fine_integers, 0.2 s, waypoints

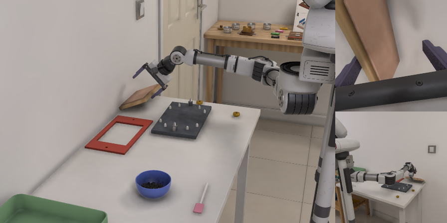R 910 -325 89, 70 -1 -71, 71 0 70, 110. Base. Camera 182 1476 825, 30 -86 -41, -95 -33 0
90954,-32468,8891,17632,17570,7180,11000,0,0,0

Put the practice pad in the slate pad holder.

90952,-32471,8889,17635,17552,7228,7000,-23,-13,-2
